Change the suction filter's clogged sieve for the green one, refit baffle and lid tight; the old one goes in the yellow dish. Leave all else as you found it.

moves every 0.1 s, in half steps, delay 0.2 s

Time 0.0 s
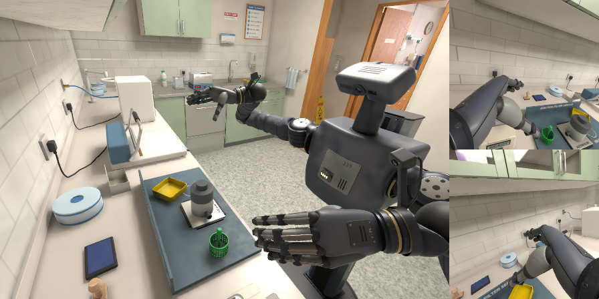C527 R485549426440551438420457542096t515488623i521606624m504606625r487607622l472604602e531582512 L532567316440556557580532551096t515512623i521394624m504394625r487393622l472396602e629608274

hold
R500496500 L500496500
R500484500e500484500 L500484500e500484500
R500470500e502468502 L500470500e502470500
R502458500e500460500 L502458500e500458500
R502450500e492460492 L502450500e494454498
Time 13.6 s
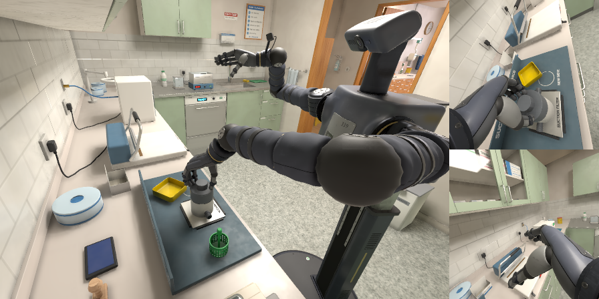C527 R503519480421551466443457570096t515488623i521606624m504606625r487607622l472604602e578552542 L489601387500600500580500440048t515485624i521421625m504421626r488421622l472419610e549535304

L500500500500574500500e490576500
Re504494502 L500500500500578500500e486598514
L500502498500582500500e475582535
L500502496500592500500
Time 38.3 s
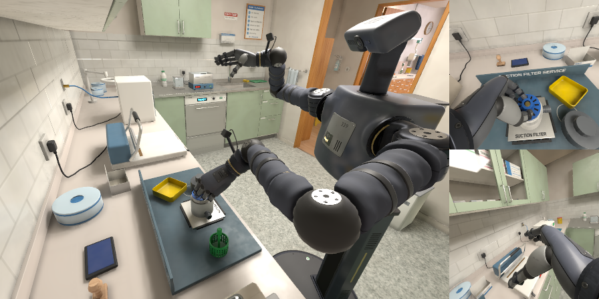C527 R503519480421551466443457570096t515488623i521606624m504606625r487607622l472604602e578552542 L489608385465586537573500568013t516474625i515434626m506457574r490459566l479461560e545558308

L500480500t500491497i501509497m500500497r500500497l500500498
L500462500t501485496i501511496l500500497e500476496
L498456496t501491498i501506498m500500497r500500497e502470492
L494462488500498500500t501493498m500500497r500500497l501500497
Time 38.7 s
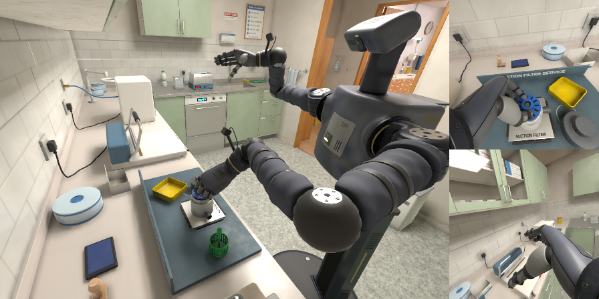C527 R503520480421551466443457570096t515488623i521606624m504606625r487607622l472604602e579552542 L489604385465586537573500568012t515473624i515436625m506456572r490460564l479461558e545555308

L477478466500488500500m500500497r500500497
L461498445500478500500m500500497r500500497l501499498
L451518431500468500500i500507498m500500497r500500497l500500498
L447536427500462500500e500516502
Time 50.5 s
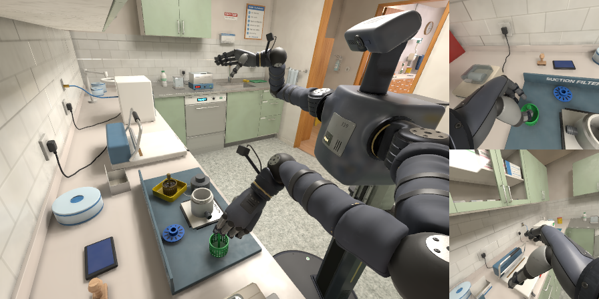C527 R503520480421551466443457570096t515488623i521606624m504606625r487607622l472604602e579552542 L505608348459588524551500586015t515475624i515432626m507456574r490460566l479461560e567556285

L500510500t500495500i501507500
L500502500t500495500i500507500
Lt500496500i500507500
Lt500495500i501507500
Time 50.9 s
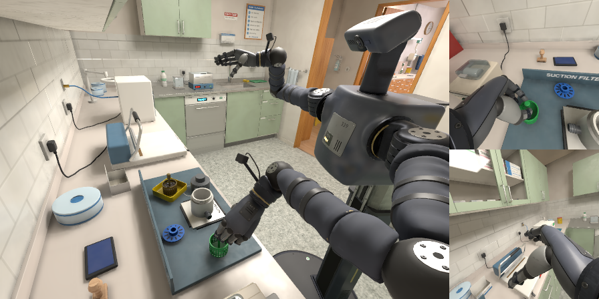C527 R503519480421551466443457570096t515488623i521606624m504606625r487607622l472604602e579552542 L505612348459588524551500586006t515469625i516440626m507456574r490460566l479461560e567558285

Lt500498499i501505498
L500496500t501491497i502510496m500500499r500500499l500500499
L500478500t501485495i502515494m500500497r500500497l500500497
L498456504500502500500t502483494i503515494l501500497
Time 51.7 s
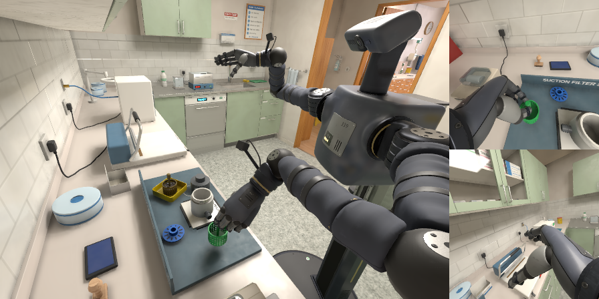C527 R503519480421551466443457570096t515488623i521606624m504606625r487607622l472604602e579552542 L504599352460588526555500583002t515467624i517444626m507456570r490460562l479460556e565551286

L462458583500520500500m500500497r500500497l500500498
L460470587500518500500
L462482587500518500500m500500497r500499497l500499498e447486559
L464492583500516500500e453492557
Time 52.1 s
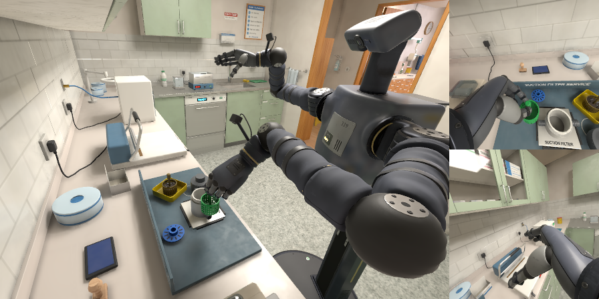C527 R503520480421551466443457570096t515488623i521606624m504606625r487607622l472604602e579552542 L496589370465588531566500575002t515467624i517444626m507456566r490460559l479460554e553547297

L471504567500512500500e463500551
L481512544m500499498r499499499l500499499e477502532
L490510520502504502500e490508514
L498504504e500506500
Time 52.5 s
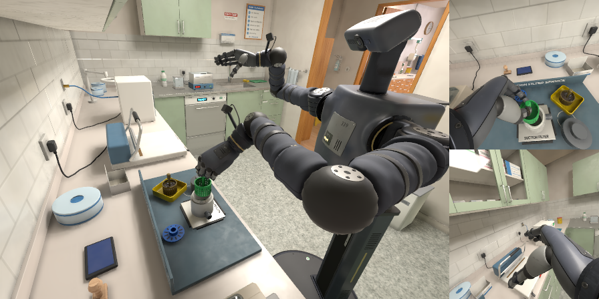C527 R503520481421551466443457570096t515488623i521606624m504606625r487607622l472604602e579552542 L489589385468588534573500569002t515467624i517444626m507456564r490459557l479459552e545546308

Lt503484495r500498499
hold
hold
hold
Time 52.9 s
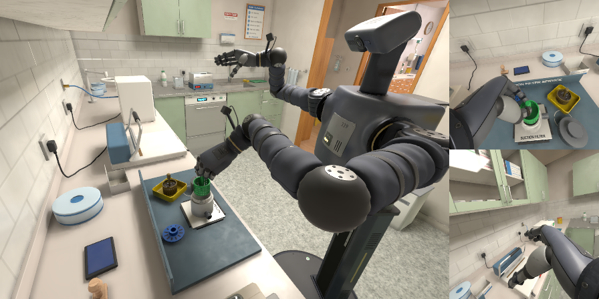C527 R503519480421551466443457570096t515488623i521606624m504606625r487607622l472604602e578552542 L489590385468588535574500568002t516467624i517444626m507455563r490457556l478458551e545547308

L500510500t501491498i500510497l500500499
L500518498500498498500t502493498i500508497
L500520498m500500501r500500501l501500500
L498522500r500501501l501500501
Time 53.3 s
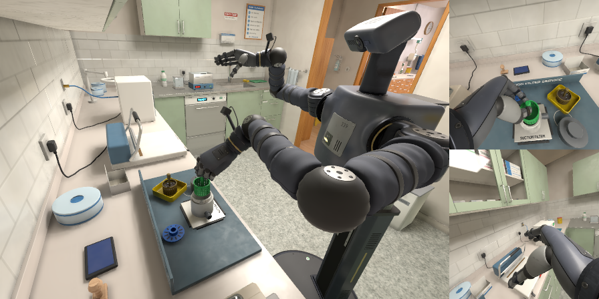C527 R503519480421551466443457570096t515488623i521606624m504606625r487607622l472604602e578552542 L489592385468588535573500568003t516467624i516443626m507455563r490457556l478458551e545548308

L500532500t501492498
L500542500
L500550500e500520500
L500554500
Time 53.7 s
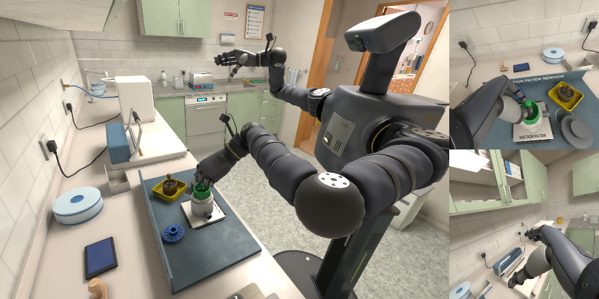C527 R503520480421551466443457570096t515488623i521606624m504606625r487607622l472604602e578552542 L489599385468588535573499568003t517468624i516444626m507455564r490458557l479458552e545552309

L502544500t500491497
L502534500t500493498i501506498
L500518500t500498499i500502499
L500508500t500501500i500499500
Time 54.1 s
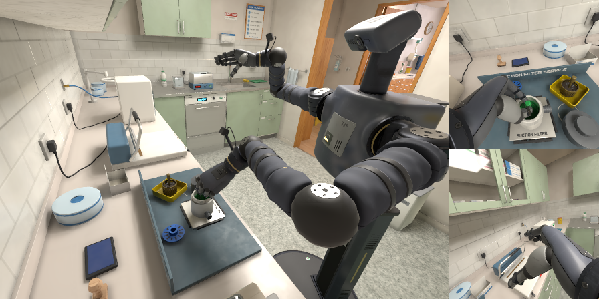C527 R503520480421551466443457570096t515488623i521606624m504606625r487607622l472604602e579552542 L489609385468588535573499568003t517467624i516443626m507455564r490458557l479458552e545557309

Lt501502500i500498500
Lt501503500i500497500
Lt500504500i499496500
Lt499507500i499490500m500500503r500500503l500501501
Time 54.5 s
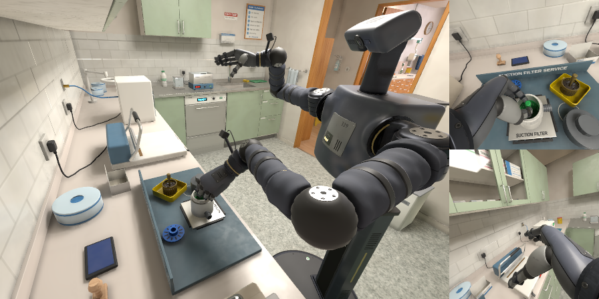C527 R503520480421551466443457570096t515488623i521606624m504606625r487607622l472604602e579552542 L489610385468588535573499568007t517470624i516441626m507455564r490458557l479458552e545557309

Lt498503500i499492500m500501506r500501504l501502505
Lm500501504r500501503
Lm500502505r500502504l500501503
L500488500m500501504r500502504l500500502
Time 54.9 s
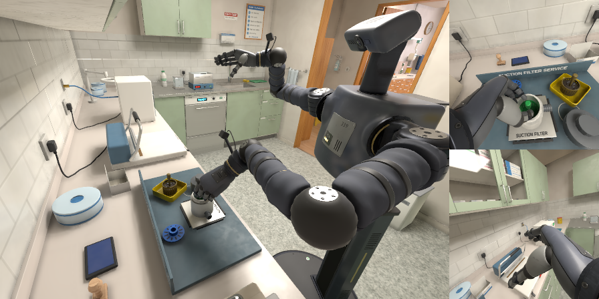C527 R503519480421551466443457570096t515488623i521606624m504606625r487607622l472604602e579552542 L489610385468588535573499568015t516474624i515432626m507456569r490459561l479461556e545557309

L500472500
L498466494t500506500i500494500m499500502r500500502l500500502
L492472486500498500500m499500502r500500502l500500502
L479482468500488500500e504486494
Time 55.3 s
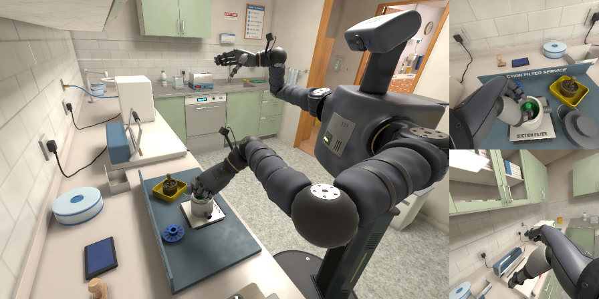C527 R503520480421551466443457570096t515488623i521606624m504606625r487607622l472604602e579552542 L488604384468588535573499568018t515477624i515430626m506457572r490460564l478461558e545555308

L463494447500474502500m500499502e504492494
L453506433502464502500m500499501l501500501e502502498
L451518429502458502500e500510500
L453532431500456504500
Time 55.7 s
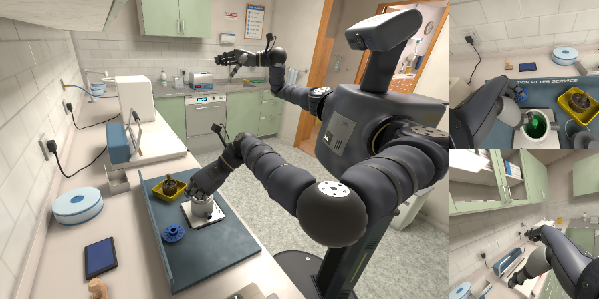C527 R503520480421551466443457570096t515488623i521606624m504606625r487607622l472604602e579552542 L481603374462588529560499580024t515480624i515426626m506457574r490460566l479461559e546554307

L457546439500458504500
L467552455500464504500
L481552474500474502500
L494538490500484502500
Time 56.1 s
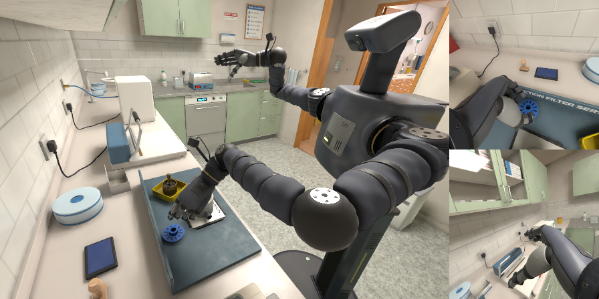C527 R503519480421551466443457570096t515488623i521606624m504606625r487607622l472604602e579552542 L471612361453586517533500594024t515480624i515426626m506456574r490460566l479461560e545560310

L498516498
L500504500
Le498494502
hold
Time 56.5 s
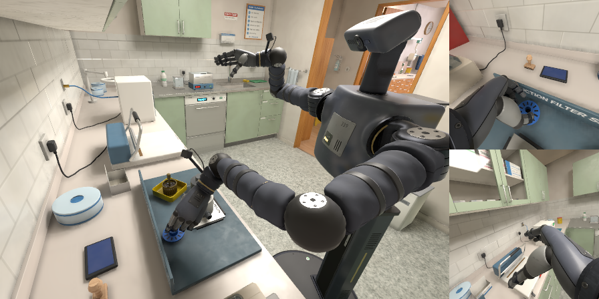C527 R503520480421551466443457570096t515488623i521606624m504606625r487607622l472604602e579552542 L470618359451586513526500597024t515480624i515426626m506456574r490460566l479461560e544563312

hold
L500502500
L500514500
L500526500
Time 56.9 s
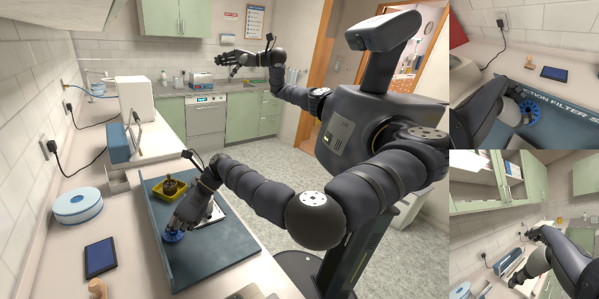C527 R503520480421551466443457570096t515488623i521606624m504606625r487607622l472604602e579552542 L470618359451586513526500597024t515480624i515426626m506456574r490460566l479461560e544562312

L500534500
L502536500t500496500i500505500
L500524500t500495500i500506500
L500510502i500506500
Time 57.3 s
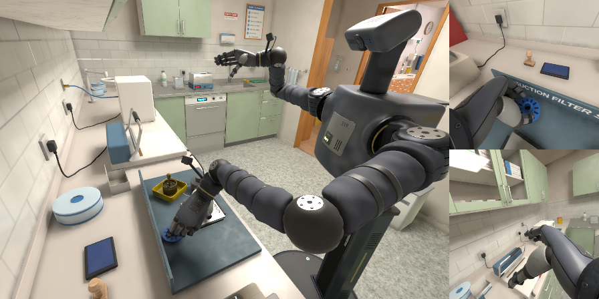C527 R503520480421551466443457570096t515488623i521606624m504606625r487607622l472604602e579552542 L470625359451586513526500597021t515479624i515428626m506456574r490460566l479461560e544566313

Lt500496500i500506500
Lt500496500i500506500
Li500506500
Lt499500500i500502499
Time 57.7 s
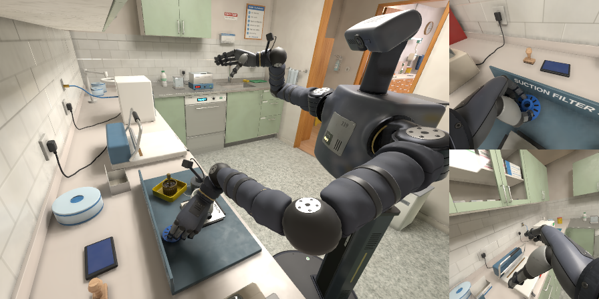C527 R503519480421551466443457570096t515488623i521606624m504606625r487607622l472604602e579552542 L470626360451586513526500597014t516474624i515434626m506456574r490460566l479461560e544567314

L500496498t500494499i501508498m500500499l500500499
L500482500t501487497i502513496m500500497r500500497l500500497
L502460502500504500500t501484496i502515496e500474490
L506438508500516500500t501490498i501508498m500500497r500500497e506460476
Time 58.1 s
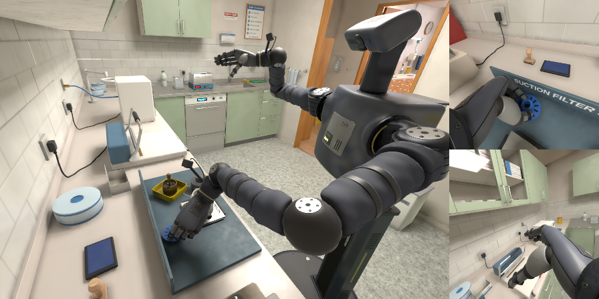C527 R503520480421551466443457570096t515488623i521606624m504606625r487607622l472604602e579552542 L470623360451586514527500596012t515474625i516437625m506456573r490460564l479461558e544566313

L512424514500526500500t501492498i501506498m500500497r500500497l501500498e511456468
L523422528500532498500m500500497r500500497l501499498e511458472
L531428541500534498500m500500497l500499498e512464476
L539442555500536500500m500500497r500500497l500500498e508468484
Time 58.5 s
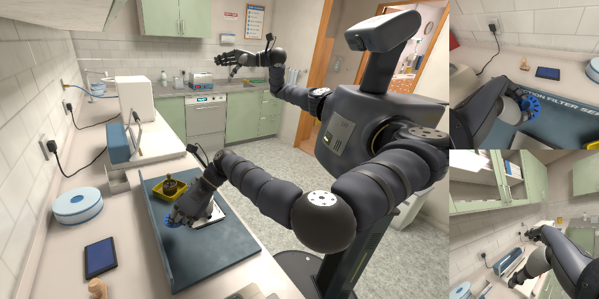C527 R503519480421551466443457570096t515488623i521606624m504606625r487607622l472604602e579552542 L473609363454586522543500591012t515473624i516436625m506456570r490460561l479460555e546557308

L545456563500536500500t500493498i500508498m500500497r500499497l500500498
L547472567500534500500m500500497l500499498
L545484565500532500500m500500497
L537498551500522500500m500499498r499499499l500499499
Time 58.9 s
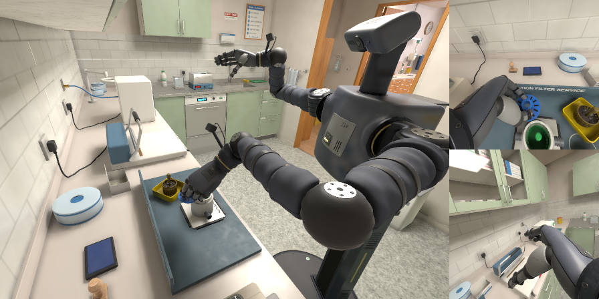C527 R503520480421551466443457570096t515488623i521606624m504606625r487607622l472604602e578552542 L483599377461586533565500576013t515474624i515436625m506456566r491460558l479460553e547552306

L525508534502512500500r499499499
L512510518r499498499
Li501507498
hold
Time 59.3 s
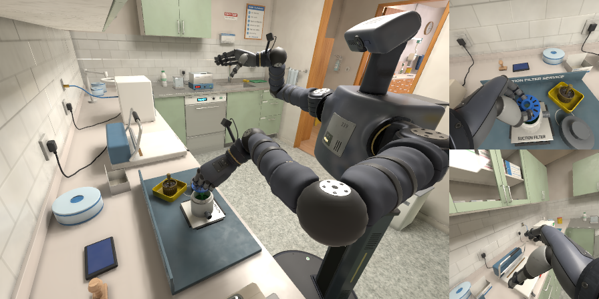C527 R503520480421551466443457570096t515488623i521606624m504606625r487607622l472604602e578552542 L489599385465586537573500568013t515474624i515436625m506455564r490459557l478459552e545553307

hold
L498508498
L496514500502500500500e500500500
L496520500
L500522500
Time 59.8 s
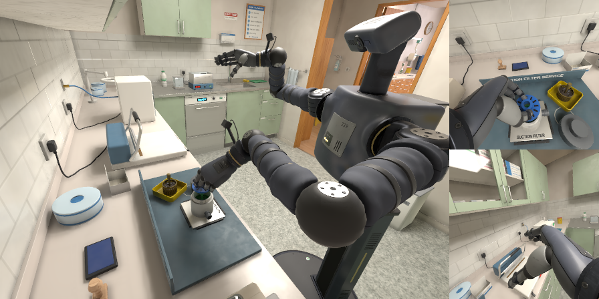C527 R503519480421551466443457570096t515488623i521606624m504606625r487607622l472604602e578552542 L489601386465586538573499568013t515474624i515436625m506455564r490458557l478459552e545554307

L502522500
L500520500
L500518498
L500514498t501494499i501505499
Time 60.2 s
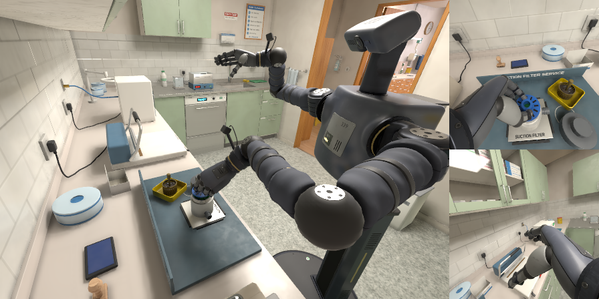C527 R503520480421551466443457570096t515488623i521606624m504606625r487607622l472604602e578552542 L489606386466586538573499568013t515474624i515436625m506455564r490458557l478459552e545556308

L500510500t500498500i500502500
L500506500t500501500i500499500
Lt500502500i500498500
Lt500503500i500496500
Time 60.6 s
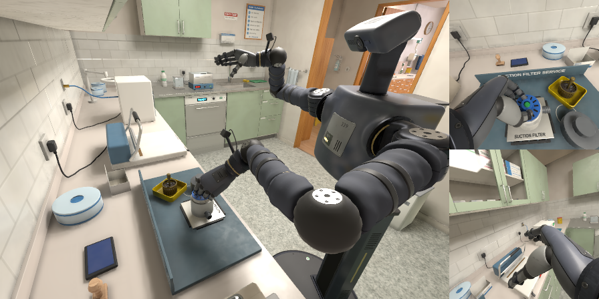C527 R503519480421551466443457570096t515488623i521606624m504606625r487607622l472604602e578552542 L488608386465586538573499568015t515475624i515435625m506455564r490458557l478459552e546558308

Lt500504500i500495500
Lt500507500i500491500m500499503r500500502l500501502
Lt500507500i500491500m500500506r500502506l501503503
L500492500t499506500i499492500m500500506l501502504
L500472500m500501505r500500504l501502503
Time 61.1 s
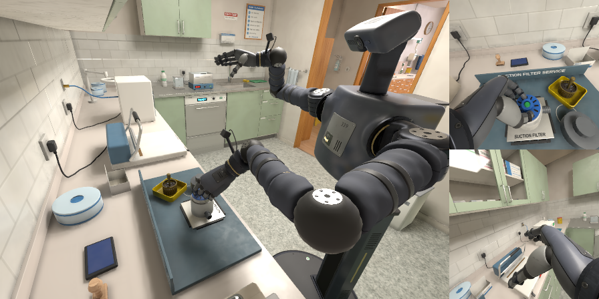C527 R503519480421551466443457570096t515488623i521606624m504606625r487607622l472604602e578552542 L488608385465586538573499568025t515481624i515427625m506455567r490458559l478460554e546558308

L500456500t500498500i499500500m500501504r500499503l500500502
L500452500i500503500m500501504r500500502l500500502e500470496
L500460500r500500502
Ll501500502
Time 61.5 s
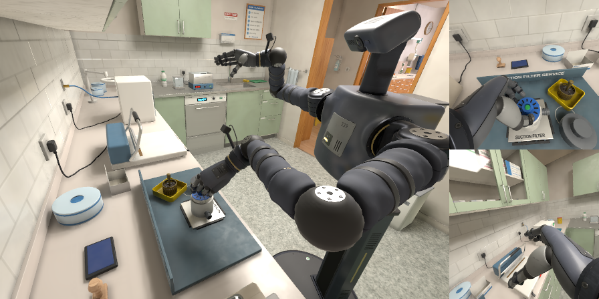C527 R503519480421551466443457570096t515488623i521606624m504606625r487607622l472604602e579552542 L488600385465586538573499568027t515482624i514424625m506456573r490459564l478461557e546553307

L500496500r500500502
hold
Lr500501501l500500501
Li500499500
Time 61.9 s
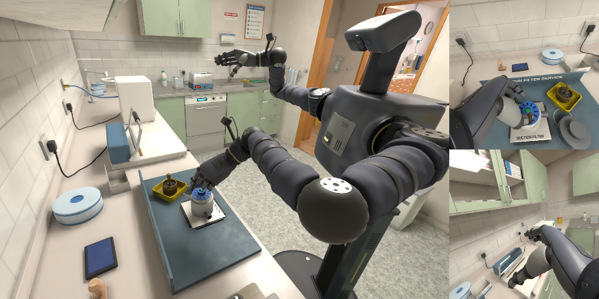C527 R503520480421551466443457570096t515488623i521606624m504606625r487607622l472604602e579552542 L488598385466586538573499568025t515481624i515426625m506456574r490459566l479461559e546552307

Lt500506502i501492502m499500508r500501504l500500501
Lt500517502i501482502m498488533r500502520l501503511
Lt500526500i502475499m497459548r498481547l499492536
Lt500525497i504481498m498446541r497442551l494462548
Li505486497m499453519r498439535l491434531
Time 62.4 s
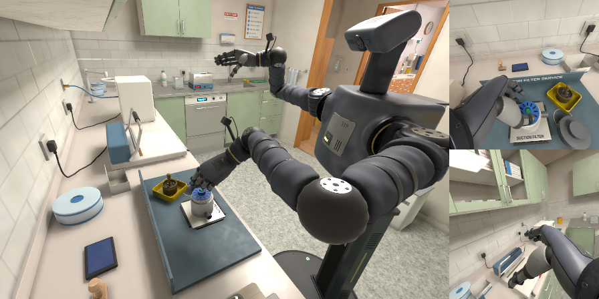C527 R503520480421551466443457570096t515488623i521606624m504606625r487607622l472604602e579552542 L488598385465586538573499568043t515491626i516412628m505454595r490462578l479464566e546552307

Lm501471503r500456510l493445509
Lm501486500r500482498l499471495
Lr500490498l501490495
L500500502t500492501i500506501m500504500r500500499l501507503
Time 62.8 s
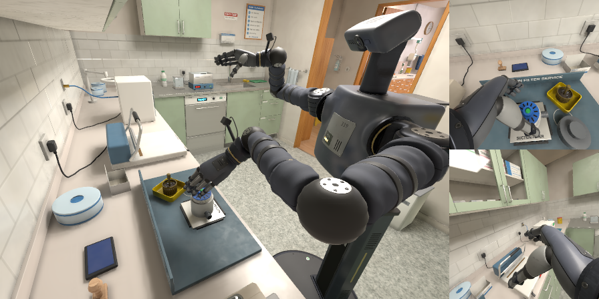C527 R503519480421551466443457570096t515488623i521606624m504606625r487607622l472604602e579552542 L488598385465586538573499568096t515511623i520395624m504398625r488402623l471403606e546552307

L498494516498498498500t500483501i500515501m500511500r500511500
L495490532494496494500t500484501i500515501m500511500r500512500l500511504
L487492558486492486500t500487500i500511500m500512500r500511500l500506501
L482498582478486478500i500511500m500512500r500511500l500503500e446478625
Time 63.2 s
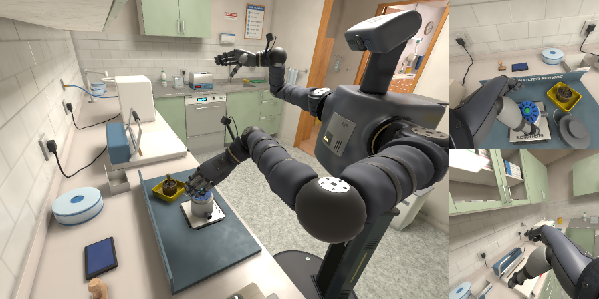C527 R503519480421551466443457570096t515488623i521606624m504606625r487607622l472604602e579552542 L488597388466587537572499569082t515501624i521405626m504402625r488404622l473409609e543551312

L480504594473482473500t500493500i500509500m500512500r500511500l499500499e451478649
Re502498500 L482512594473482471500t500494500i500504500m500505500r500505500l499498499e465490659
L484524586475482472500i500503500m500505500r500504500l499497498e483502652
L486534576479482472500t500496500m500501500l499500498
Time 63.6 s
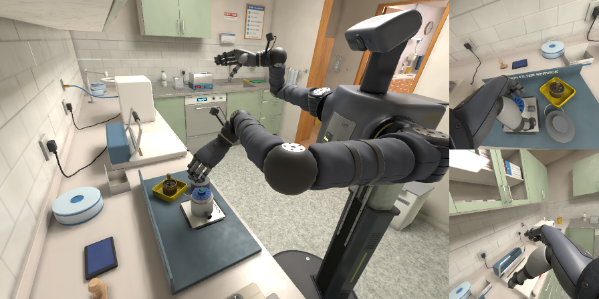C527 R503520481421551466443458570096t515488623i521606624m504606625r487607622l472604602e579552542 L485599407482597516563499578057t515489624i521418626m504416626r488418622l473418611e533548342

L489542556484486478500t500501500i501500500l499496498
L491544534488490484500t500493500i500504500m500502500l499500498
L494532514494494490500t500501500i501500500
L498514502
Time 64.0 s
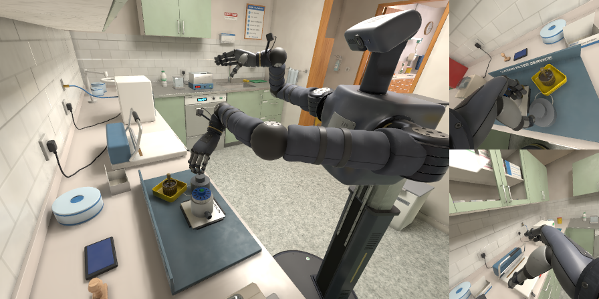C527 R503520481421551466443457570096t515488623i521606624m504606625r487607622l472604602e579552542 L483607420499600501554500584053t515486624i521420626m504418626r488419622l472416609e534552369

Lt500503500i500499500
L500500498500500502500
hold
hold
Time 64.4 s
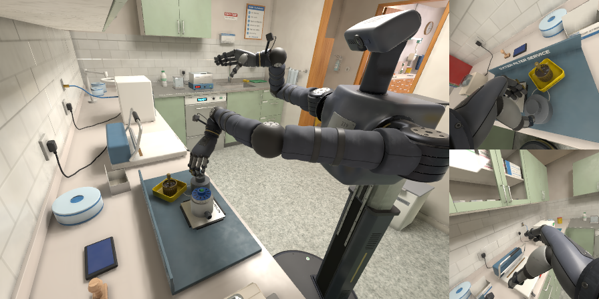C527 R503519480421551466443457570096t515488623i521606624m504606625r487607622l472604602e579552542 L483609420500600500553500585052t515487624i521420626m504420626r488419622l472417609e535553371

L500514500
L500530500t500496500i500504500m500505500r500504500l500505500
L500538500t500495500i500505500r500505500l500506500
L500536500t500495500i500505500m500505500r500505500l500506500
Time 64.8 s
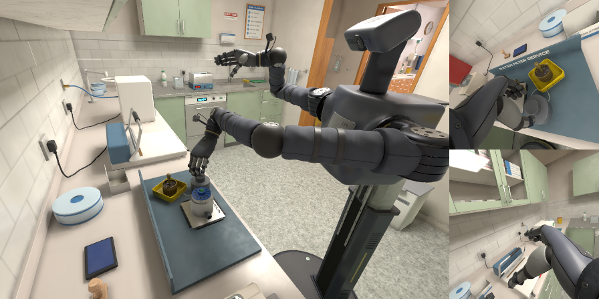C527 R503520480421551466443457570096t515488623i521606624m504606625r487607622l472604602e579552542 L483611420500600500553500585052t515487624i521420626m504420626r488419622l472417609e535555372

L500522500t500496500i500506500m500506500r500505500l500506500
L500510500t500496500i500506500m500506500r500505500l500506500
Lt500496500i500506500m500506500r500506500l500506500
Lt500496500i500506500m500506500r500506500l500506500
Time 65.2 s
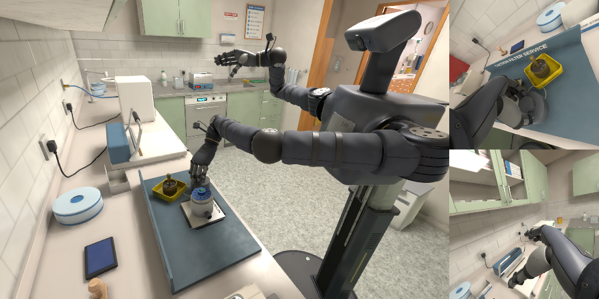C527 R503520480421551466443457570096t515488623i521606624m504606625r487607622l472604602e579552542 L483618420500600500553500585039t515481624i521427626m504427626r488426622l472425609e535558372

Lt500496499i500503499m500502499r500507500l500505500
Lt501483496i500508497m500504498
Lt502472492i499513496m500506497
L500498500t503469490i499516495m500508497
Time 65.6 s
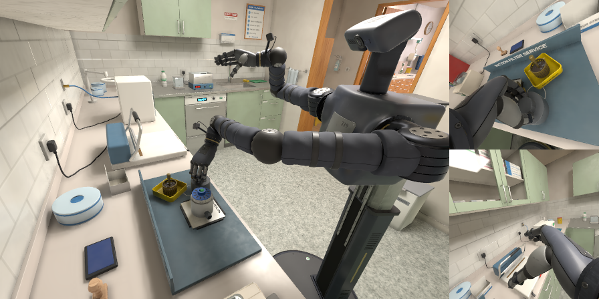C527 R503519480421551466443457570096t515488623i521606624m504606625r487607622l472604602e579552542 L483618420500600500553500585034t515480624i521431626m504431626r488434622l472432609e535558372

L500494500i499517496m500510497r500501500l501502500
L500478498500498500500i500518495m500511497r500502500
L502458496500494500500t502472491e496472502
L504434486500480500500i499519494
